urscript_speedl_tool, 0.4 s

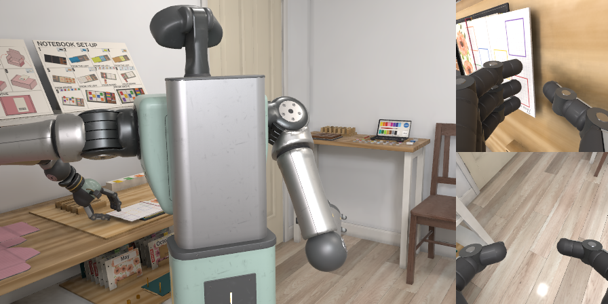R 307 572 1549, 11 53 84, 99 0 -13, 48, tips 0 -34 129, 23 103 129, 0 32 131, -23 100 131. L -408 456 1412, 53 74 42, -56 68 -48, 22, tips 0 21 145, 23 -19 146, 0 -19 146, -23 -19 147. Base. Camera 1300, -1 19 98, 100 3 0

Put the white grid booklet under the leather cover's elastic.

speedl(in_tool([0.000, 0.000, 0.000, 0.00, 0.00, 0.00]), a=5) # right
rq_move(158) # right
set_thumb([0.000, 0.000, 0.000]) # right
set_index([0.000, 0.000, 0.000]) # right
set_middle([0.000, 0.000, 0.000]) # right
set_ring([0.000, 0.000, 0.000]) # right
speedl(in_tool([0.041, -0.002, -0.006, 0.21, 0.24, 0.27]), a=5) # left
rq_move(210) # left
set_thumb([0.000, 0.000, 0.000]) # left
set_index([0.000, 0.000, 0.000]) # left
set_middle([0.000, 0.000, 0.000]) # left
set_ring([0.000, 0.000, 0.000]) # left
set_base([0.000, 0.000, 0.000])
